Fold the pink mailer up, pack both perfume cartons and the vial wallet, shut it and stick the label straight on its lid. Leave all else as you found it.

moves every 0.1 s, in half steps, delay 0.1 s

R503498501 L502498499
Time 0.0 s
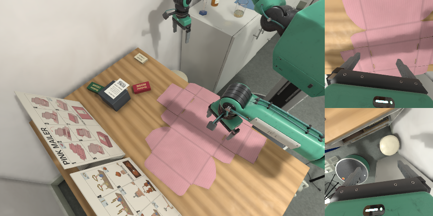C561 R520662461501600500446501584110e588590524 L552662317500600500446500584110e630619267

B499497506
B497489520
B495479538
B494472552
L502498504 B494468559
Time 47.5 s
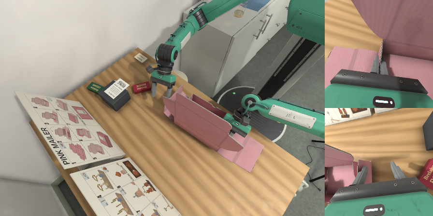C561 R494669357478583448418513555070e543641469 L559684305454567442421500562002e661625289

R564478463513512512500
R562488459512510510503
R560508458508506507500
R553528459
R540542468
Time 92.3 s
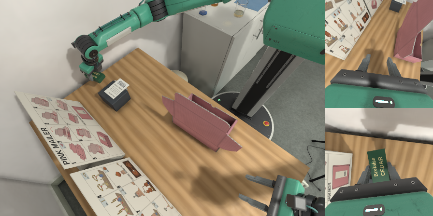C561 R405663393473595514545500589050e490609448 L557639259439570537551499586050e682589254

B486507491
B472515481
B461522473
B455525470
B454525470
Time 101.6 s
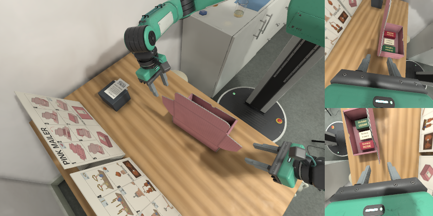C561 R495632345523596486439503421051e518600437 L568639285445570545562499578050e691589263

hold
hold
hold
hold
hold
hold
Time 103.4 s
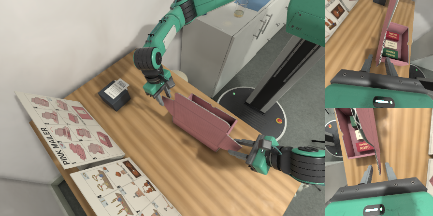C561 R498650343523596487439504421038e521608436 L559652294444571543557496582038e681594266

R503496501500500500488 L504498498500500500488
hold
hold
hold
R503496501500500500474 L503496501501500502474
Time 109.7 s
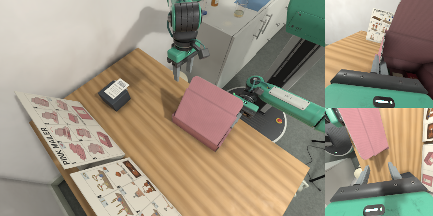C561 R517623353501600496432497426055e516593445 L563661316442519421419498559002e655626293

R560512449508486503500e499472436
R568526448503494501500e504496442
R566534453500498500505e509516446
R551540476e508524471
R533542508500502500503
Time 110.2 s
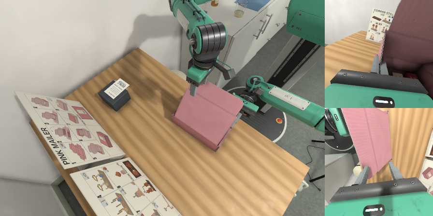C561 R532630341500600500438500422060e517592432 L563661316442519421419498559002e655626293

R520546521
R514554520
R506560508
R499562498498500501500
R494556492
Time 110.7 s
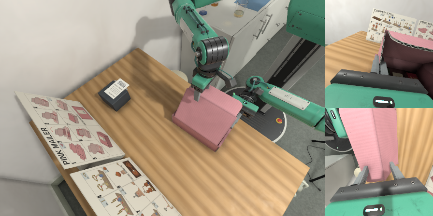C561 R535644345501600501438501422064e518598436 L563661316442519421419498559002e655626293

R493548490498500501477
R496530493
hold
R504506503
hold
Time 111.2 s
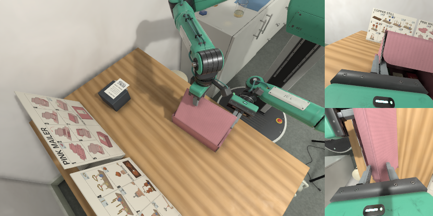C561 R533650343500600500438500422044e519601435 L563661316442519421419497559002e655626293

hold
L503496501500500500516
hold
hold
hold
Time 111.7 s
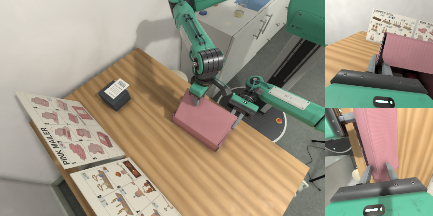C561 R534650343500600500438500422044e519601435 L563661316442519421419497559018e655626293

L505500502
L526492529
L551484555e500512509
L569486530e519506488
L577490483500500500503e548494462
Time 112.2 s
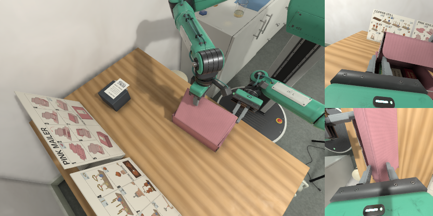C561 R534650343500600500438500422043e519601435 L572659323442519421419497559018e656628293

R500502500 L573490458503508496500e566478444
R500504500500500500500 L562486459504516491504e568462436
R506514508491500509500 L544478468506526486500
R511524517480500517500 L530472480506534481505
R514532520472500521500 L523466488507540478500
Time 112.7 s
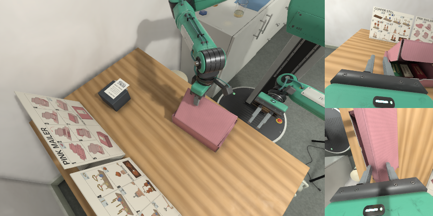C561 R535652345494600492438490422043e519602440 L586654315430529434432502573030e674617276

R514532520472500521500 L521466492509544478505e570406440
R514532518472500521500 L521466492508544476500
R511532517473500523500 L521466494508544476505
R510534515473500523500e508518547 L524464494510546475500
R509534513472500521500e510518542 L524464494510546475505
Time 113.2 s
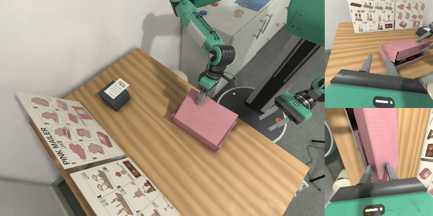C561 R538661349474591468443459429043e520607454 L592645313419550469468507595040e695591263

R508532512474500520500 L524464494510544475500
R507528510478500518500 L527464495510544475505e557378493
R505518506488500511500 L527462495511546477500e542360503
R502506504495500503500 L526464494509542478500e525362514
L517476494506526486500e509408513
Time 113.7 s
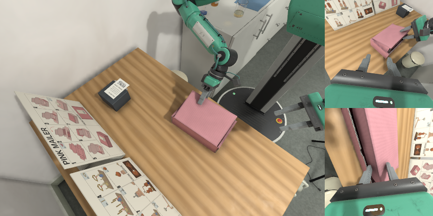C561 R539667350463581454450441437043e523611461 L598636311427568506510502599050e709558262

L505490497504510494500e499462507
L500498500
hold
R501500502502500499506
R505502506513502491500
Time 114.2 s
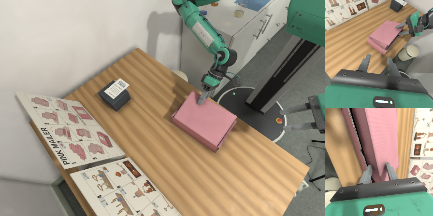C561 R539667350464581454450441437046e523611461 L599635311429570510514500599050e709554263

R511502512526502480511
R515500517534500474500 L503500501
R516500519536498473513
R517506520535500471500
R516510519533500472507
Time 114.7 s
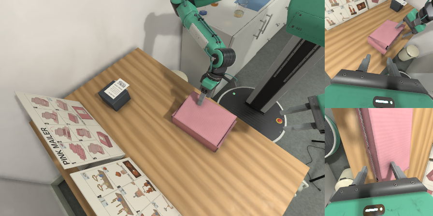C561 R542668354484597480440474425071e521608454 L599635311429570510514500599050e709554263

R514520518532500475500
R512526514528500479500 L501498502
R507528510520500486500
R505526506510500493500
R503516505
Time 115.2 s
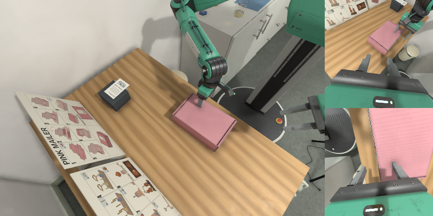C561 R545674357500600500438500422078e521610447 L599635311429570510514500599050e709554263

R502506504
hold
hold
R502462504
R498420505500500500500
R480408510495500503500e486454516
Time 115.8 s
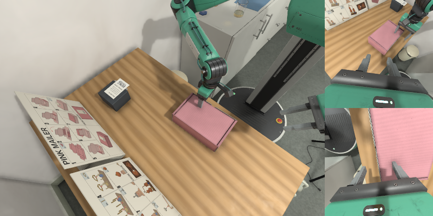C561 R545669357500600500438500422078e520607448 L599635311429570510514500599050e709554263

R463424519492500506497
R433454532486502512500
R406480541478502518495
R390494549475502522500
R385498552473502523493
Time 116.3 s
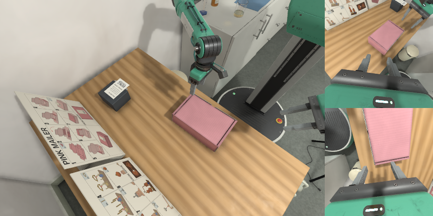C561 R527656365489598486438483424070e520598468 L599635311429570510514500599050e709554263

R382498551472502523500
R385498552472500523494
R385498552473500523500
R383496553473502523494
R385496552472502523500
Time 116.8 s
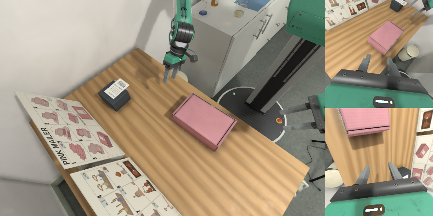C561 R495656379469588463444452433051e527590492 L599635311429570510514500599050e709554263

R387496551472502523494
R385496552472502525500
R385496552473502523493
R386496554473502523500
R393494550475502522494
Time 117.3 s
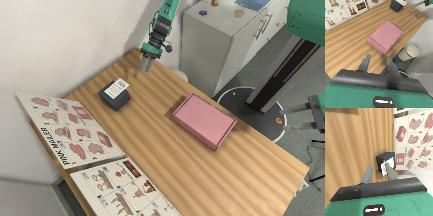C561 R463655393452567444456426449038e532585502 L599635311429570510514500599050e709554263

R437494530484502513500
R479496511
R502498499498500501500
hold
hold
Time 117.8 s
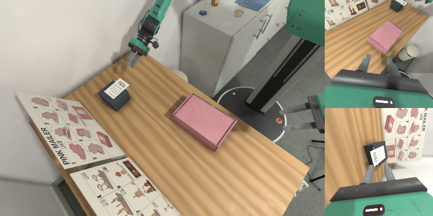C561 R452655399447557438462418457032e532585502 L599635311429570510514500599050e709554263

hold
hold
hold
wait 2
R504496498
R505496497
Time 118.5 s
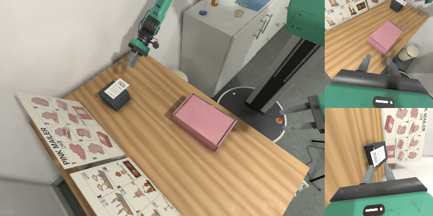C561 R452655399447558438462418457032e532585502 L599635311429570510514500599050e709554263

hold
hold
hold
R494530496
R482562491e481532463
R478576487500498500500
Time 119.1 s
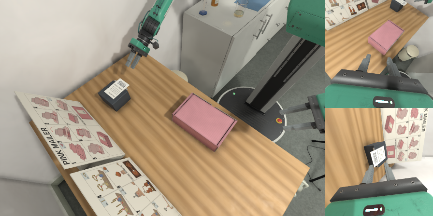C561 R451660398447558438462418457032e531589498 L599635311429570510514500599050e709554263

R476564483
R476544479
R474518471
R477502472
R483496475
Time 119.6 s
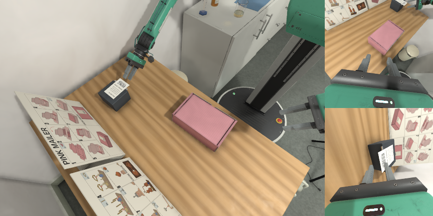C561 R443673392447557437463418456032e525593487 L599635311429570510514500599050e709554263

R491490487
R499484494500500500484
R502480499
R502480499
hold
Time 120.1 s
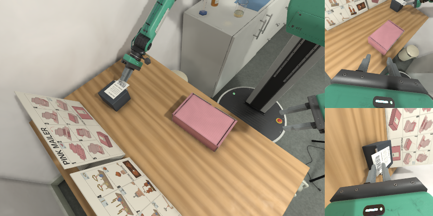C561 R441670389447558437463418456016e524591485 L599635311429570510514500599050e709554263

R504494500
hold
R504496500501500502484
hold
hold
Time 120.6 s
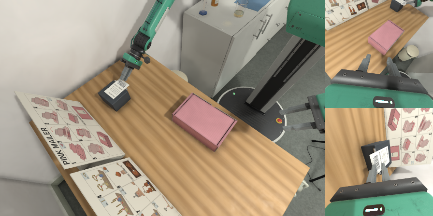C561 R441669389447557437463418456000e524592485 L599635311429570510514500599050e709554263

hold
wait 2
R505480502
R509458504
R514432511496500502500
R521416514495500503500
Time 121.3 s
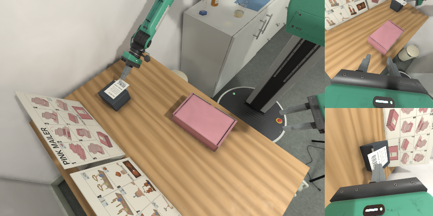C561 R441663389447557437463418456000e525588489 L599635311429570510514500599050e709554263

R532416510496500505500
R547428499496500505500
R568452479
R586472461498498501500
R602488448
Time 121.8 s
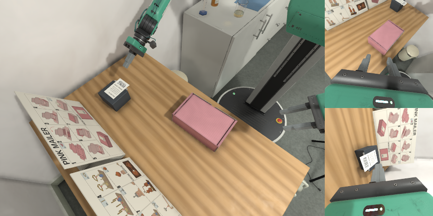C561 R453646388445554436465416459000e530584499 L599635311429570510514500599050e709554263

R610496442
R614500437
R612500438498498501500
R612500438
R610500439500498500500e484530463
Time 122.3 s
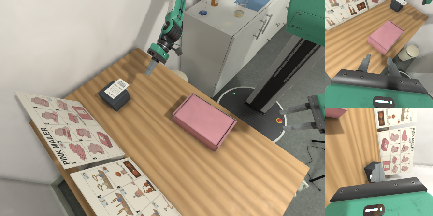C561 R482646373446553435466415460000e529590496 L599635311429570510514500599050e709554263

R612500438e481534454
R612500438
R613502440
R611502441500498500500
R610500439
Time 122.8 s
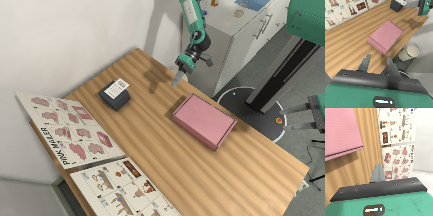C561 R512646356446553434466415459000e525602481 L599635311429570510514500599050e709554263

R612502438e491560408
R612502438
R603500443
R566500466500498500500
R524498490
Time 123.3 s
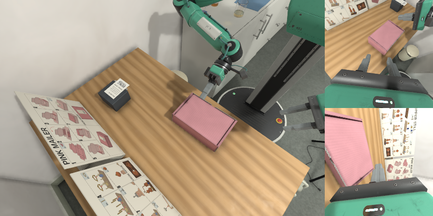C561 R540647340447553434467415459000e525617458 L599635311429570510514500599050e709554263

hold
hold
hold
hold
hold
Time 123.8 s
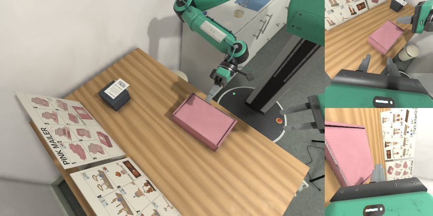C561 R541647339447553434467415459000e525617458 L599635311429570510514500599050e709554263

hold
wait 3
R499500503
hold
hold
R501498502
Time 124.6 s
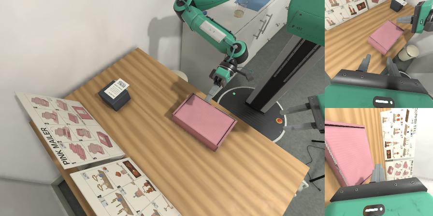C561 R540647340447553433467415459000e525617458 L599635311429570510514500599050e709554263

hold
R495500507500500500510
R454506533503504501507
R411514559504506503509
R390518574504506503500
R387518578504508503505e502440587
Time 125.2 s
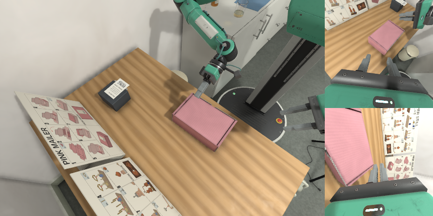C561 R524650350444554437467416458008e525610473 L599635311429570510514500599050e709554263

R388516575504508503500
R391516572503508501505
R391518572503506501500
R389518572504506503504
R390516574505508502500
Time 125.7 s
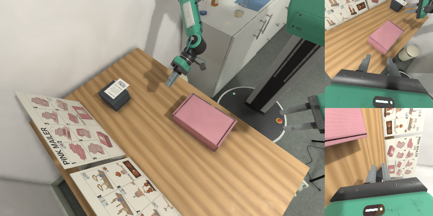C561 R494655370440555442465416458021e528596491 L599635311429570510514500599050e709554263

R390516574505508502504
R390516574505508504500
R391518573504508503504
R391518572504508503500
R395520567504506503500
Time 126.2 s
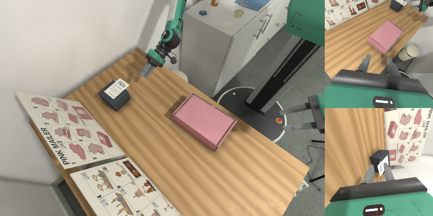C561 R463661390435556449464417457029e530591497 L599635311429570510514500599050e709554263

R409526551504506503500e493506486
R430536526e488520472
R451548496503502501500e482532455
R469554480503502501503e484542452
R486532482
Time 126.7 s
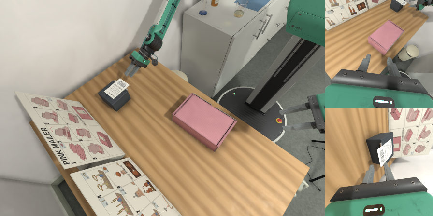C561 R445672395433556452463418456029e527596490 L599635311429570510514500599050e709554263

R499510494
hold
hold
hold
hold
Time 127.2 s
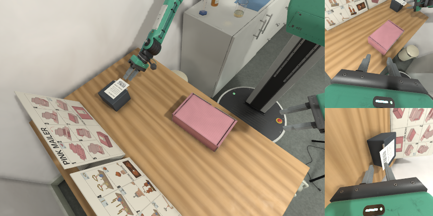C561 R444674394432556452463418456032e527598489 L599635311429570510514500599050e709554263

hold
hold
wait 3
R504496500
hold
hold
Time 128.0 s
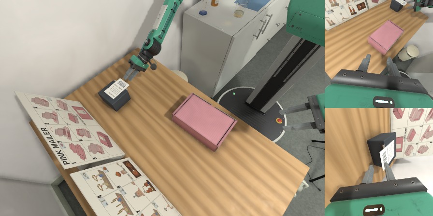C561 R445674394432556452463418456032e527598489 L599635311429570510514500599050e709554263

hold
R491496487
R479496472
R479498468
R484496477
R492488488
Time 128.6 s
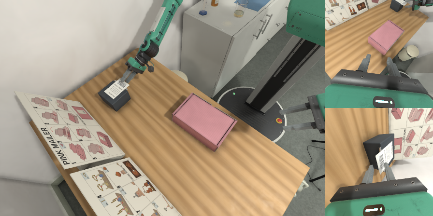C561 R441674388433556452463418456032e525600483 L599635311429570510514500599050e709554263

R502480499500500500483
R506476504
R505478502
R503486501
hold
